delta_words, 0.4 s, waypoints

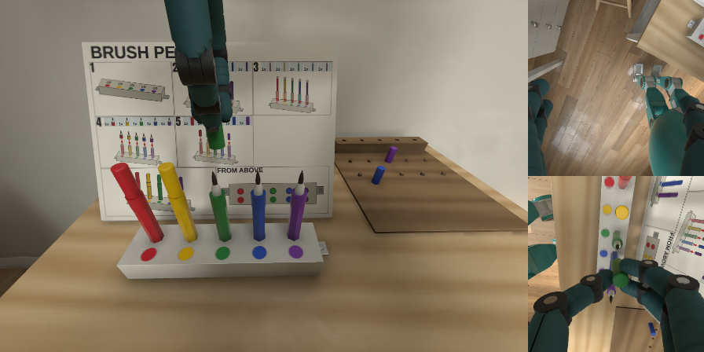R -48 55 174, 1 100 0, -18 0 98, 4, tips 0 -10 145, 12 12 146, -12 11 146. L -410 -140 -46, 0 100 0, 91 0 41, 126, tips 0 75 145, 12 -74 147, -12 -74 147. Base. Head -24 37. Camera 278, 0 60 80, 100 0 0

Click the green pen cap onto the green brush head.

R left 10 down 14 near 2 tipaway 0 close 4t500513494i500488495m500488495 L right 0 tipaway 0 B500500500
